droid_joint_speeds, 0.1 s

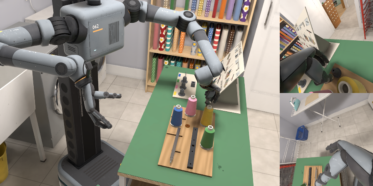R joints -44 84 38 133 -111 49 -40, 457 -288 292, 63 62 -45, 26 -72 -64, 96, tips 17 -13 122, 29 106 123, 6 107 125, -18 107 121. L joints 69 54 -84 75 -121 90 -53, 584 300 97, -1 0 -100, -6 -100 0, 39, tips 17 -19 123, 26 -75 125, 6 -75 125, -13 -40 66. Torso joints 726. Base. Camera 1055 -881 916, -53 66 -54, 76 65 4

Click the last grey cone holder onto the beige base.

[0.00, 0.01, -0.01, -0.01, 0.00, -0.01, 0.00, 0.00, 0.000, 0.000, 0.000, 0.000, 0.000, 0.000, 0.000, 0.000, 0.000, 0.000, 0.000, 0.000, -0.15, -0.14, -0.05, -0.18, -0.12, -0.23, 0.09, 0.59, 0.000, 0.000, 0.000, 0.000, 0.000, 0.000, 0.000, 0.000, 0.000, 0.000, 0.000, 0.000, 0.001, 0.000, 0.000, 0.00]
